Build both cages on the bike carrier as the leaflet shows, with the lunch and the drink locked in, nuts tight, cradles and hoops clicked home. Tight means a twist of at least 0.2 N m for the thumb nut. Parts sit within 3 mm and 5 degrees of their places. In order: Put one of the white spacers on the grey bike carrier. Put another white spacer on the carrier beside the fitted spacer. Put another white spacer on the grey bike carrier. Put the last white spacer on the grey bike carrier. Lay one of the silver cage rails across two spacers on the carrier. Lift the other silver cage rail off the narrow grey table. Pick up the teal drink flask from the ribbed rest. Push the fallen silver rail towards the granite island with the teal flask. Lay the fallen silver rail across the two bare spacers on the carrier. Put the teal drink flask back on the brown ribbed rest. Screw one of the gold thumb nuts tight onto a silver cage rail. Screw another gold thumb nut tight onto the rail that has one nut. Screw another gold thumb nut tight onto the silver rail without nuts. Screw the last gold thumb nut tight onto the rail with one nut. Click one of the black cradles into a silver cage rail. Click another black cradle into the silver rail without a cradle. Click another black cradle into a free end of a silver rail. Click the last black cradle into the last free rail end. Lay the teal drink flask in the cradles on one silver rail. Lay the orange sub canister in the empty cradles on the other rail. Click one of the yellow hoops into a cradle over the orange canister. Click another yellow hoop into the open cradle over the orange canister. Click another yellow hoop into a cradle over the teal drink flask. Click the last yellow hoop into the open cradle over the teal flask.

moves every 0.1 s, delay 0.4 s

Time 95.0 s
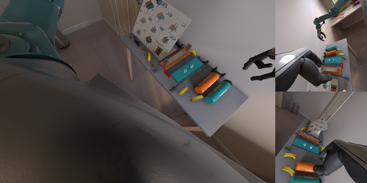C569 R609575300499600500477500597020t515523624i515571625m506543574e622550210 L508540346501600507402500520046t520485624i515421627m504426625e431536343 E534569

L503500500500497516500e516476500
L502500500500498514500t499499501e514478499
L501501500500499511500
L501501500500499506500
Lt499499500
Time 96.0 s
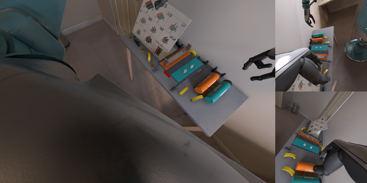C569 R609575300499600500477500597020t515523624i515571625m506543574e622551210 L508540346458591506410458514044t516482625i515421627m504425625e446521345 E534569

hold
hold
L500500500
hold
hold
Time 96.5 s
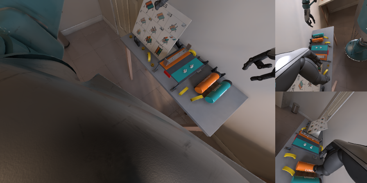C569 R609576300499600500477500597020t515523624i515571625m506543574e622550210 L508541346458591506410458514043t515481624i515421627m504425625e446520344 E534569

hold
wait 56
E508494
E530478
E563455
E596431
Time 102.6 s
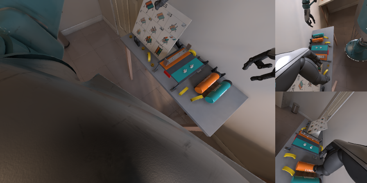C569 R609576300499600500477500597020t515523624i515571625m506543574e622550210 L509541346458591506410458514043t515481624i515421627m504425625e446520344 E534569

E620414
E630406
E625410
E605424
E572447
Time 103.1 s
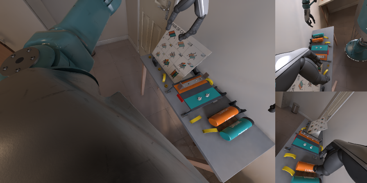C554 R625580253499600500512500599020t515523624i515571625m506543574e605555164 L547545331463591520421458544043t515481624i515421627m504425625e487525352 E555554

hold
hold
hold
hold
hold
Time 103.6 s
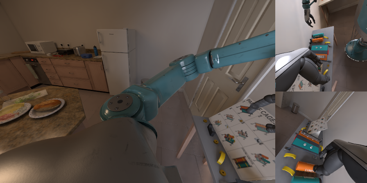C532 R619588184500600500560500580020t515523624i515571625m506543574e558563116 L590553290478591536453458578043t515481624i515421627m504425625e549533338 E585532

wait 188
R500501500 L501501500e502506499
R500505500e501509501 L501506500e505513497
R501512500e502517502 L501512500e507521497
R501519500e503525502 L501518500e508527498
R500525500e503530501 L501525500e509533498
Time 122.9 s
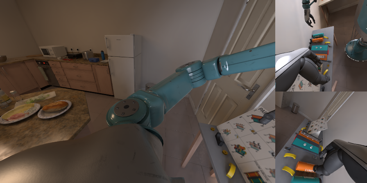C532 R618588182500600500561500579020t515523624i515571625m506543574e556563115 L591553289479591536455458579043t515481624i515421627m504425625e551533336 E586531

R501529500500500501500e502532501 L501529500e508536499
R501526500e502528501 L501525500e507531500
R500521500e502524499 L500521500e506526500
R500520500e503523499 L500520500e506523500
R500521500e503524499 L500521500500500501500e505523501
